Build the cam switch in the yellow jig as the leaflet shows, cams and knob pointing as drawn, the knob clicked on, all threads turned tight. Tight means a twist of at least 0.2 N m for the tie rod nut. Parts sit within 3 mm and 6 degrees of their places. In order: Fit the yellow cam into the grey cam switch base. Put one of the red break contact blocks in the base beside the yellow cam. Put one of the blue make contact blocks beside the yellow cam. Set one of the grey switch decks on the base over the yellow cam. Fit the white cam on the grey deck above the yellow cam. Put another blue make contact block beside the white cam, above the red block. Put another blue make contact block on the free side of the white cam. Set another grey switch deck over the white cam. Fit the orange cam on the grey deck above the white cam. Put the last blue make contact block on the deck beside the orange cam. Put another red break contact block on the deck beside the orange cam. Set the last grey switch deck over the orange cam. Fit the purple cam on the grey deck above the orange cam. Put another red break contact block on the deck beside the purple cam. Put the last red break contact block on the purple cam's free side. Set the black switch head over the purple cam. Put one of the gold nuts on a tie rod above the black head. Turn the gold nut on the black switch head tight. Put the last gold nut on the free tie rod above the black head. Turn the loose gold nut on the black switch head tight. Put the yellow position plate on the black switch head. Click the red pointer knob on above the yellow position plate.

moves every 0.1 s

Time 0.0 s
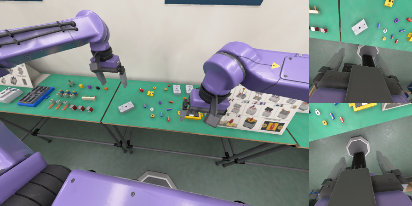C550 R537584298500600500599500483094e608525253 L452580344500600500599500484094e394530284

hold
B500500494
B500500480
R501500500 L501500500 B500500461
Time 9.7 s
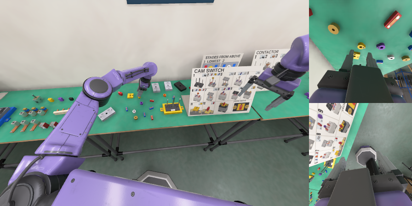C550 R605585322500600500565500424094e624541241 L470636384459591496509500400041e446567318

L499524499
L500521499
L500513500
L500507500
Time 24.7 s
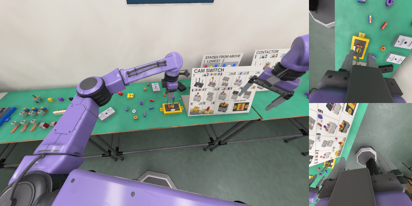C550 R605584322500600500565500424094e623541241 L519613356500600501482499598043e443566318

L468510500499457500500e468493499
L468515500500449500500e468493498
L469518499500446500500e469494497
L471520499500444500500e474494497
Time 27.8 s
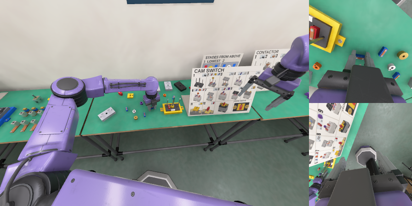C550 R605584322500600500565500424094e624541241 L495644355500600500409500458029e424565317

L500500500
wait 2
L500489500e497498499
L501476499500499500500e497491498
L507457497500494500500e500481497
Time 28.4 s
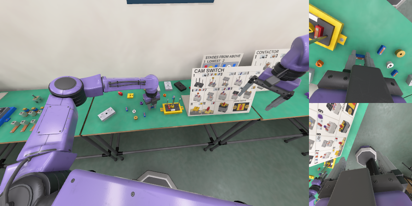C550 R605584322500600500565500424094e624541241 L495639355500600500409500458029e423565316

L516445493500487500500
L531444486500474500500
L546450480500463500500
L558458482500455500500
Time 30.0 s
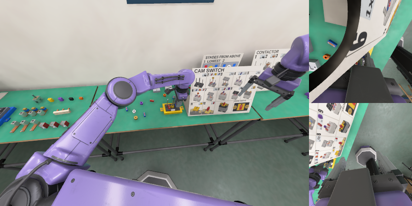C550 R605584322500600500565500424094e624541241 L537635357499600500509500400029e470561310

hold
hold
hold
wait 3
L500500500500499500500
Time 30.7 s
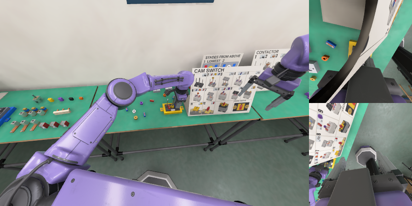C550 R605584322500600500565500424094e624541241 L537636357499600500509500400029e470563311

L500502500
L500504499
L500505499
L500505500
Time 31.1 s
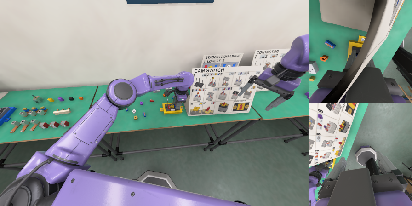C550 R605584322500600500565500424094e624541241 L537637357499600500510500401029e470563311

L500505500
L500504500
hold
hold
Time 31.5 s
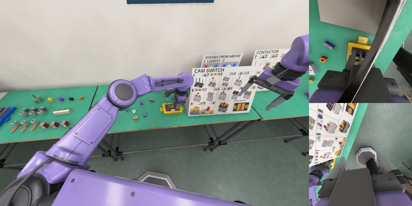C550 R605584322500600500565500424094e624541241 L537639357499600500510500401029e471564311

hold
L500500500500500500510
L500500500500500500509
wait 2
L499498500
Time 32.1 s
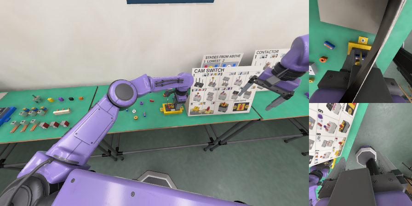C550 R605584322500600500565500424094e624541241 L537639357499600500510500401038e471564311

L499487500
L499473500
L500452500
L500438499
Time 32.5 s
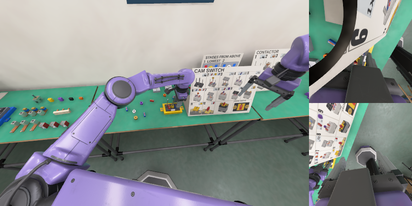C550 R605584322500600500565500424094e624541241 L537631357499600500510500401038e470560310

L499438499
L494448497e490477497
L477467492500498500500
L458484486500496500531
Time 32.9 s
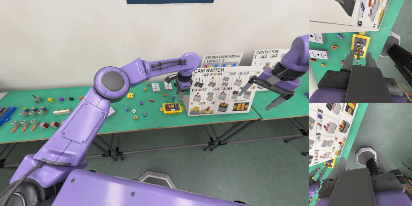C550 R605584322500600500565500424094e623541241 L535613356499600500511500401038e465550309

L439499480499492500500
L428509476499490500500
L423516473499488500500e422476495
L422519473499487500500e424483490
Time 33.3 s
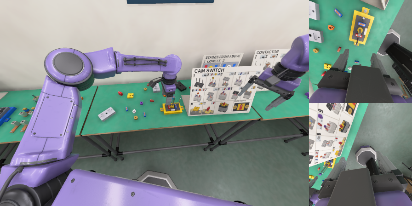C550 R605584322500600500565500424094e624541241 L513614349500600501521501402069e442538310

L421520475499486500500e426489486
L421520477499486500500e429494481
L420519480499486500500e431499477
L419520483499486501500e433505474
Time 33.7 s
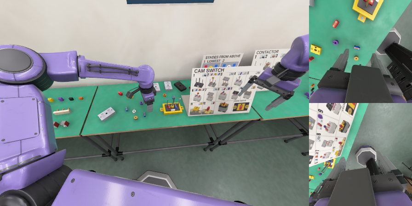C550 R605584322500600500565500424094e624541241 L486620342501600501537501407069e417536304

L418520487499485501500e435510470
L418520490499485501500e437516467
L419520493499486500500e440522464
L419520496499486500500e443527461
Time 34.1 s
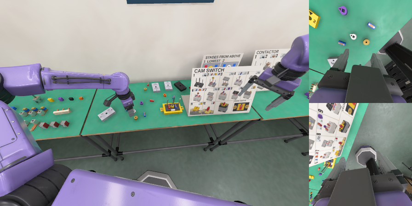C550 R605584322500600500565500424094e624541241 L462626339500600501550500414069e394540293

L418520498499486501500e448533459
L418520500500486501500e453539457
L422519501500487501500e459543457
L429518501500489501500e467545460
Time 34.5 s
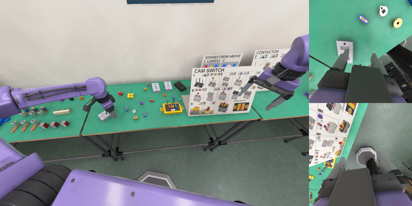C550 R605584322500600500565500424094e624541241 L434632338501600501564500423069e377553278

L444515500499491501500e477542469
L461512500499494501500e485536478
L478507500
hold
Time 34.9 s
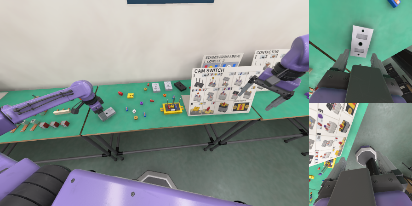C550 R605584322500600500565500424094e624541241 L416637339501600500571499430069e371566269

hold
L499501499
hold
hold
hold
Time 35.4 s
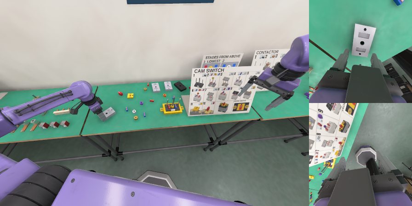C550 R605585322500600500565500424094e624541241 L415637339500600500571500430069e370567269

L500506500
L500512500
L499515500
L499513500
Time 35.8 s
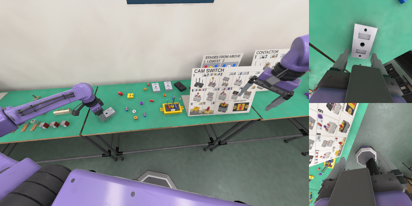C550 R605585322500600500565500424094e624541241 L415641339500600500571500430069e370567270

L500509500
hold
L500501500
hold
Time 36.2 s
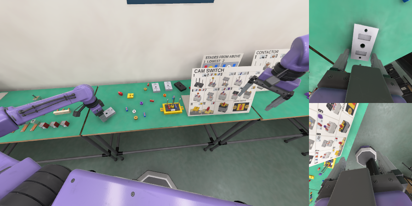C550 R605585322500600500565500424094e624541241 L414643339500600500571500430069e371566270

L500500499500500500460
L500500500500500500460
L500500500500500500460
L500500500500500500490
L500500500500500500490
L500500500500500500490
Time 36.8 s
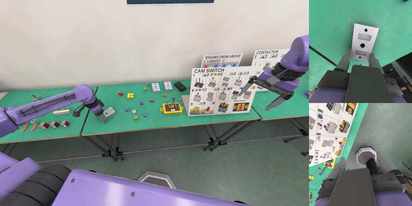C550 R605585322500600500565500424094e624541241 L414643338500600500571500430056e371566270

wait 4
L500488500
L502476500
L512466499500501500500
L526463498500502500500
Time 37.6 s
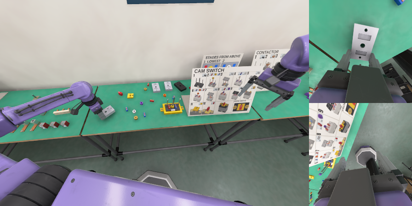C550 R605585322500600500565500424094e624541241 L416636338500600500571500430056e370566269

L547466498500506501500
L564471498500509500500e528447533
L576476497500513500500e537450540
L581479497500515499500
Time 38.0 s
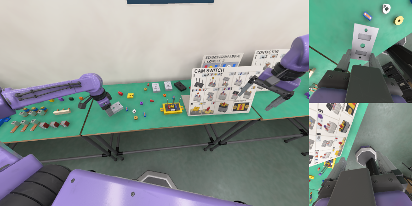C550 R605584322500600500565500424094e624541241 L434625338499600500565501424056e378550279

L582480498500516499500
L581481501500517499500
L581481505500517499500e558474538
L581481510500517499500e560483536
